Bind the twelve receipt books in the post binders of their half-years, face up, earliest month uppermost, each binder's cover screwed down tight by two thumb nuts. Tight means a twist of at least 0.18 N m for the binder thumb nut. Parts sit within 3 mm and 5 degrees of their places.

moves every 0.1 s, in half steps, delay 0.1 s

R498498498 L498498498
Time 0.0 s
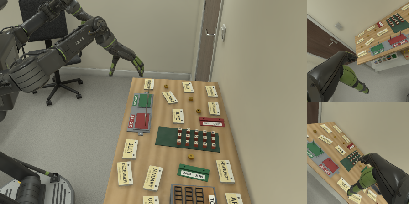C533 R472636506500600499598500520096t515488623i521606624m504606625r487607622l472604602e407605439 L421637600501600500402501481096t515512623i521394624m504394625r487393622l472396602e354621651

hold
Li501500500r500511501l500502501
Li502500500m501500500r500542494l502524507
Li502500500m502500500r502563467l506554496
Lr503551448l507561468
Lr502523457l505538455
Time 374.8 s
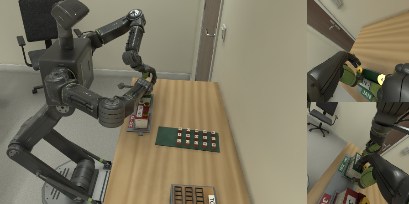C533 R488701563502596528505472596034t515522625i524571625m507572625r490541565l479539560e464651457 L497697591505600505432507427034t515478624i524429625m506429625r490460566l479461560e476624643

L498500502500480500500
hold
hold
Rm500498501
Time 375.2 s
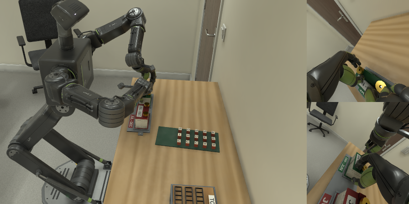C533 R488702564502596528505472596034t515522625i524571625m506571625r490541565l479539560e464651457 L497697591505600506443508418034t515478624i524429625m506429625r490460566l479461560e477621636

hold
Lt500492500i500508500m500508500
L500500502500502500500t500495500i500502500m500502500
Rm500497501 L500502502t500499500i500502500
L500500502502502500500t500496500i500505500m500504500
L500498500502504500500i500505500m500504500
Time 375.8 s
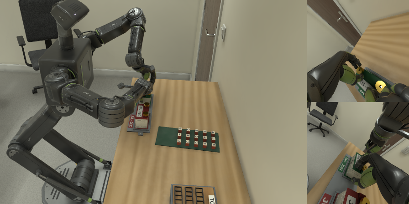C533 R488702564502596528505472596034t515522625i524571625m506571625r490541565l479539560e464651457 L497698591504600506442508419026t515473624i524432625m506432625r490460566l479461560e477621637

L498498500500504500500i500506500m500504500
L498500502498510500500t500495499i500503499
L498500502500532500500t501484495i499509497m500506497r500499498l500499498
L498500502500556500500t502474490i498514495m500511495r500500497l500500497e482490541
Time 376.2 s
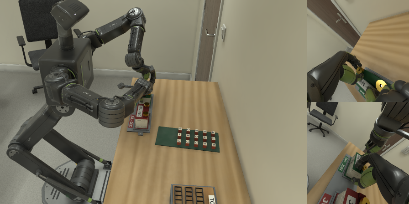C533 R488702564502596528505472596034t515522625i524571625m506571625r490541565l479539560e464651457 L497698591505600506439508421020t515471625i524436626m506436625r490460566l479461560e476621637

L498500504498582500500t502470487i497515494m500513494
L500498504498600500500t501472489i497515495r500500497l501500497
L500498504498608500500t500474489m500512495r500500497e438518621
L500498504498608500500t500472488i497516494m500513495l501499498
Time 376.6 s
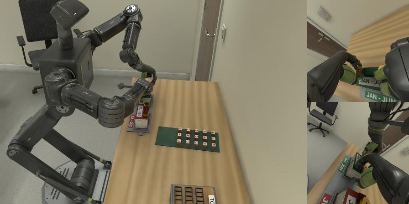C533 R488701563503596528505472596034t515522625i524571625m506571625r490541565l479539560e464651457 L497698592507600503406507465016t518468624i524438625m506438624r491460563l479461557e470621652

L500498502498602500500t499472489i498515495m500512496r499500497l500500498
L500500502500596500500t498474490m500511496l500500498e428530586
L498500500498580500500t496476490i498514495r500499497l500500498e442508551
L498500500498564500500t495478492i497513496m499509496l500499498
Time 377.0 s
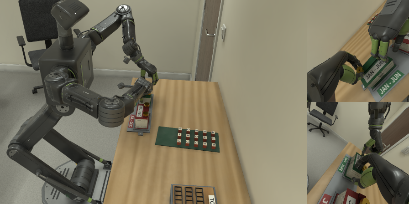C533 R488701564502596528505472596033t515522625i524571625m506570625r490541565l479539560e464651457 L497698592507600498408507539016t520468624i525437626m506438625r490460559l479461554e455627674

Rm499498502 L498500500498556500500t495480493i497512496m500508497r500499498
L500500500498554500500t495481493r499499499l500499499
L500498500500552500500t495482494r499499499l500499499e495518512
L500498500500552500500e503546516
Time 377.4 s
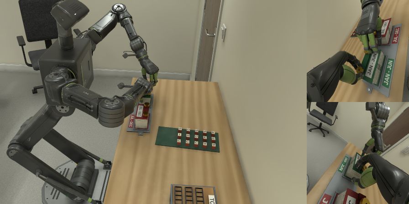C533 R488701564502596528505472596033t515522625i524571625m506571626r490541565l479539560e464651457 L497698592505600494433508574016t518468624i524437626m506437625r490459557l479459552e449627679

Rm500498501 L500498500498544500500
L500498500498524500500t495481493i499511496r500498499
L500498500500508500500
hold
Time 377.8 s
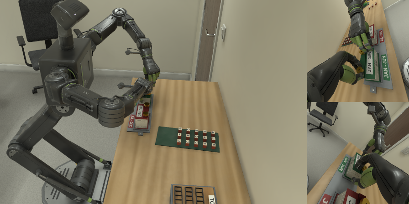C533 R488701564502596528505472596033t515522625i524571625m506570626r490541565l479539560e464651457 L497698592503600492457508590017t518469624i524437625m506437625r490458556l478459551e449634681

Lt495479492i498512496m499510496
Rm500499500 Lt497488496i499506498m500506498
Lt500499500i500501500m500501500
L498496500502490500500t500502500i500498500m501498500e498506504
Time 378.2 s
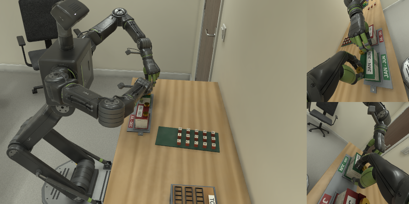C533 R488701564502596528505472596034t515522625i524571625m506571626r490541565l479539560e464651457 L497698592503600493457508590017t517469624i524437625m506437625r490457556l478459551e449634681

L498494500502468500500t500504500i500496500m500496500e494504506
L496496498500450500500t499507500i499493500m500493500r500501502l500501502e496504504
L496496498500442500500t498506500i499493500m500493500r500502503l500501503e504514502
L498496498500438500500t498504500i499496500m500496500r500502507
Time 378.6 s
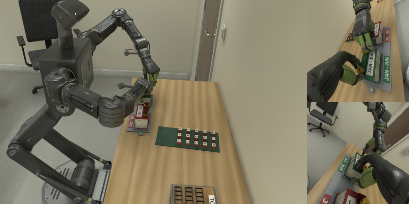C533 R488702564502596528505472596034t515522625i524571625m506571625r490541565l479539560e464651457 L497697592504600494440507580026t518473624i524433626m506433625r490457556l478459551e449635682

Rm500498502 L500496498500432500500m500499500r500500504l501501505
L500496496502422500500i500501500r500500503
L500496496502412500500t499500500r500500502l501501504
L500496496500406498500r500500502l500500502
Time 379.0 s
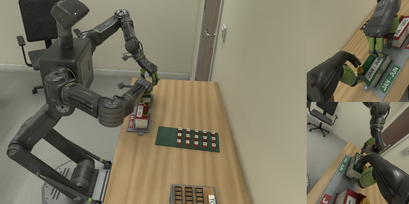C533 R488702564502596528505472596033t515522625i524571625m506571625r490541565l479539560e464651457 L497697593506600497409507541034t516477624i523429626m506429625r490459562l479461557e455635677

L500498496500402498500r500500502l500500502e579466396
L498502496502414500500r500500502
L500504498504434500500
L498504500502462502500r500501501
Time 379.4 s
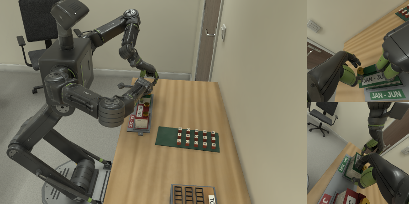C533 R488701564502596528505472596034t515522625i524571625m506571625r490541565l479539560e464651457 L497697592508600501403508475033t515477624i524429626m506429625r490459565l479461559e470629659

Rm500498501 Lr500501501
L498498502500498500500
hold
Rm500498501 Lt500495500i500506500m500505500
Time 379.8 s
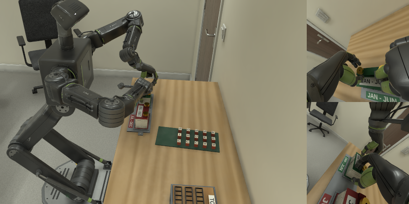C533 R488701564502596528505472596034t515522625i524571625m506571625r490541565l479539560e464651457 L497697592507600503409508459033t515477624i524429626m506429625r490460566l479461560e473629653

L498502500i500505500
Lt501488497i499507498m500506498r500500498l500500499
L500502502500502500500t500496500i500506500m500505500r500500499l501500500
L500502502t500502500m500504500r500500501
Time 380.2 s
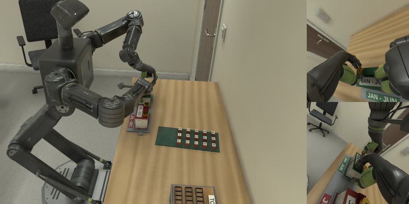C533 R488701564502596528505472596034t515522625i524571625m506571625r490541565l479539560e464651457 L497698592507600503409508460023t515472624i523435625m506434625r490460566l479461559e473629653

L500500502500502500500i500498501m500503501r500500501l500500501
Lt500496499i500503499m500501499
L498500500500504500500t501482495i499509497m500506497r500500498l500500498
L498500500500506500500t502474492i498514496m500510496r500500497
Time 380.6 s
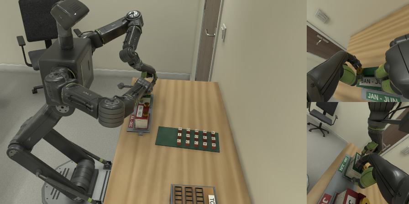C533 R488701564502596528505472596034t515522625i524571625m507571625r490541565l479539560e464651457 L497698592507600503408508461022t515473624i524436626m506437625r490460566l479461560e473629654

L498500500500516500500t502477492i498512496r500500497l501500497
L500498502500530500500i498512496m499510496r500500497l501500497
L500498502500548500500t501476491i498513495r500500497e467504554
Rm500497501 L500500502498562500500t501473490i498515494m499511495r500500497l500500498
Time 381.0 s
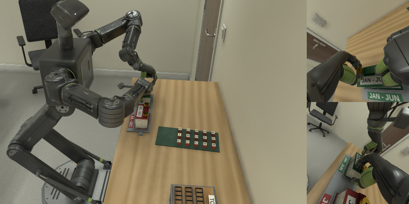C533 R488701564502596528505472596034t515522625i524571625m507571625r490541565l479539560e464651457 L497698592507600503404508473017t517471624i524438626m506439625r490460563l479461557e471630657

L500500500498568500500t501470488i497517494m500511495r500500497l500500498
L500498500498570500500t501469487i497519493l500499498e439520571
L498498498500570500500t500469487r500499497l500499498
Rm499499501 L498498498500568500500l500499498
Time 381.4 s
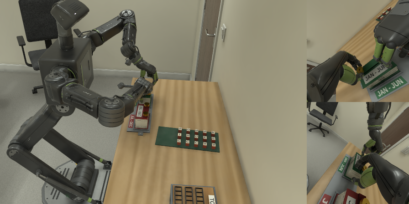C533 R488701564503596528505472596033t515522625i524571625m507570625r490541565l479539560e464651457 L497698593507600499402508519015t518469624i524437626m506441624r490460559l479460554e460633672

L498498498498558500500
L498498496498546500500
L498498496500526500500t499471487i497520492r499499499l500499499
Rm500499501 L496498496500510500500
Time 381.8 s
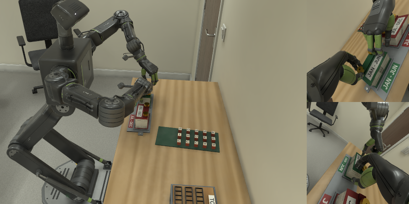C533 R488701564502596528505472596033t515522625i524571625m506570625r490541565l479539560e464651457 L498698593507600496418508557015t518469624i524437626m506441624r490459557l479459552e451637681

hold
Lr500498499
Lt499476491i497516494m500508496r500499500
Rm500499502 Lt499491497i499506498m500503498
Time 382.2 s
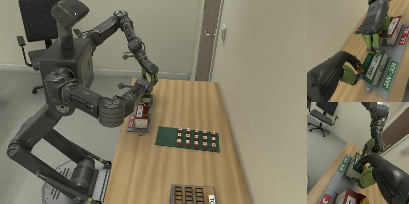C533 R488702564502596528505472596033t515522625i524571625m506570625r490541565l479539560e464651457 L498698593507600495421508561015t517469624i524437626m506441624r490458556l478458551e451637681

L496496496t500501500i500499500m500499500r500501500
L496494496500482502500t500503500i500497500m500497500r500501500
Rm500500502 L496492496502458502500t500504500i500496500m500496500e523480481
L496494496502434500500t499508500i500493499m500491500r500502503l500501501e546472454
L498494496502416500500t499506501i499495500m500490501r500501506l501502505
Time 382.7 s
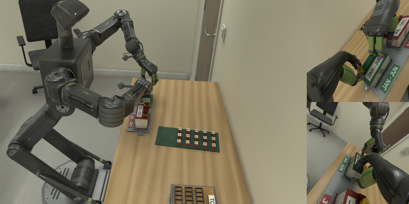C533 R488701564502596528505472596033t515522625i524571625m506570625r490541565l479539560e464651457 L497697593506600497411507544024t517473624i524433626m506436624r490459556l478458551e453636679

L500496496502406500500t498503501m500494501l500501504
L500496496502404498500r500500503l500501503e579468396
L500500498502418498500i500501500m500501500r500500502l500500502
L500502498502438498500r500500502
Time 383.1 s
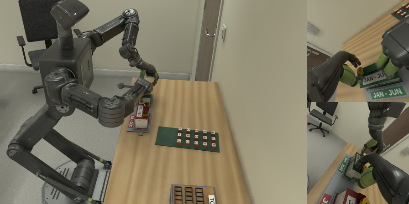C533 R488701564502596528505472596034t515522625i524571625m506571625r490541565l479539560e464651457 L497697592508600501402508480034t515477625i524428626m506429625r490460562l478460556e467630663

L498502500502464500500r500500502l501500502
L498500500r500500502
Lr500500502l500500502
Rm499499501
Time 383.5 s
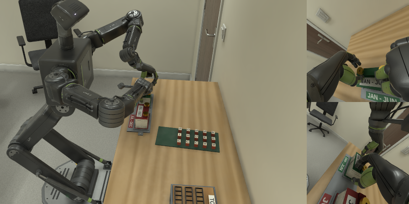C533 R488701564502596528505472596034t515522625i524571625m506571626r490541565l479539560e464651457 L497697592507600503409508459033t515477625i524429626m506429625r490460565l479460558e473629653

Lt500494500i500506500m500505500r500500501l500501502
L498500500i500505500m500504500
Rm500499501 L498502500500502500500t501487497i499507498m500506498r500500499l501500499
L498504500t500498500i500507500m500505500r500500501l501500500
Rm500498501 L500502500500502500500t500501500i500505500r500500501
